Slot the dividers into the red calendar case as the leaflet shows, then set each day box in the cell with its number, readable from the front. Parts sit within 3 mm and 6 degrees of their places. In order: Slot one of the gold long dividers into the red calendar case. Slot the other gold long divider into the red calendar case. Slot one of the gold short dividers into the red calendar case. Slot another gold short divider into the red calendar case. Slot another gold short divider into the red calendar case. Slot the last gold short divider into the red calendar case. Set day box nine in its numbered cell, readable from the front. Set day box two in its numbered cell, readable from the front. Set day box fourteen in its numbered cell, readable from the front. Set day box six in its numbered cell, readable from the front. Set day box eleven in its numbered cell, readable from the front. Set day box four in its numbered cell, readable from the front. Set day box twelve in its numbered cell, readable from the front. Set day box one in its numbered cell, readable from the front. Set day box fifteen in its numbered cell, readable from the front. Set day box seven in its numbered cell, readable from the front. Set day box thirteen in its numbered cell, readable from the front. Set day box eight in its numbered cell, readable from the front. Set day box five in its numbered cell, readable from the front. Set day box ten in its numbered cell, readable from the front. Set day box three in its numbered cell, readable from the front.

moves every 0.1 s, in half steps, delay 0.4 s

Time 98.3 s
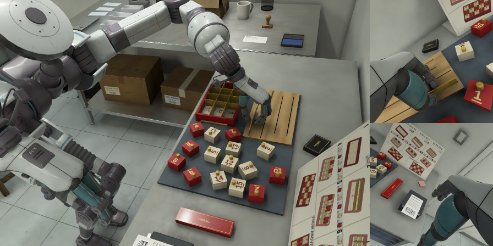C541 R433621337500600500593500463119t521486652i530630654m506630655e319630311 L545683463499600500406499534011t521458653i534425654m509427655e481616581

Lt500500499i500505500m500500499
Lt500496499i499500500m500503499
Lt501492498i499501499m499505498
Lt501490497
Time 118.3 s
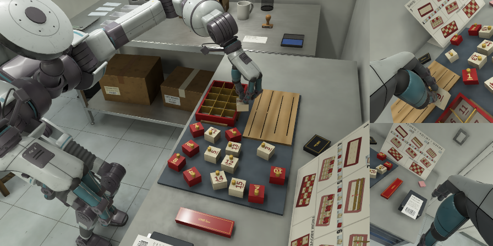C541 R433621337500600500593500463119t521486652i530630654m506630655e319630311 L538663475500600500427500568000t522453653i533433655m509433654e473615595

L508516595501518503500e460522541
L506522565501512503500e474516525
L503522535
L503514512
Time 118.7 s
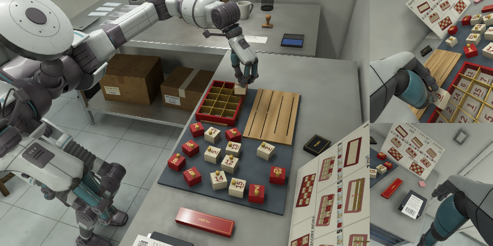C541 R433621337500600500593500463119t521486652i530630654m506630655e319630311 L540664501500600500439500579000t522453653i533433655m509433654e460623612

L501506503
hold
hold
hold
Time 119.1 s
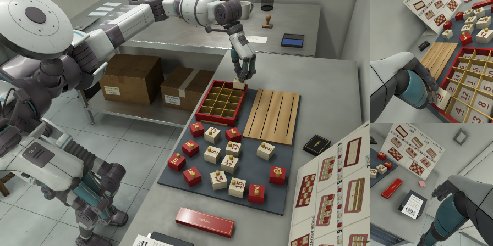C541 R433621337500600500593500463119t521486652i530630654m506630655e319630311 L541668513499600500445500583000t522453653i533433655m509433654e453627619

L502502501498502504500
L502506501497502505500
L502510501
L500510500
L500510500
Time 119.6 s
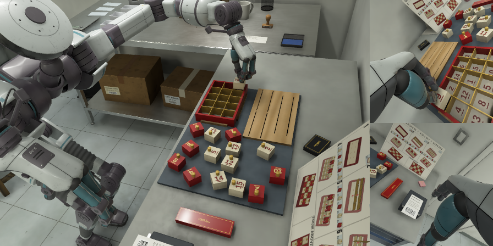C541 R433621337500600500593500463119t521486652i530630654m506630655e319630311 L541668514499600500445499583000t522453653i533433655m509433654e453627619

L500510500
L500510500
L500510500
L500510500
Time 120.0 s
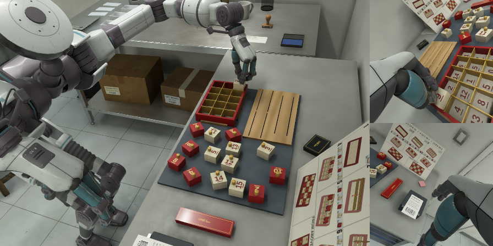C541 R433621337500600500593500463119t521486652i530630654m506630655e319630311 L541670514497600499445499584000t522453653i533433655m509433654e454628619

L500510500
L500510500
L500512500
L500512500
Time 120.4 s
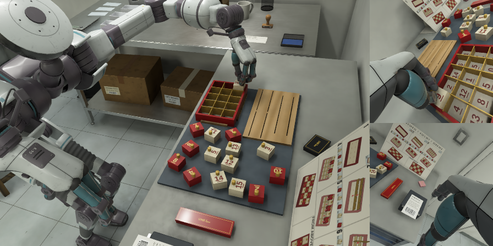C541 R433621337500600500593500463119t521486652i530630654m506630655e319630311 L541672514497600499445499584000t522453653i533433655m509433654e454628619

L500510500
L500510500
L500510500
L500510500
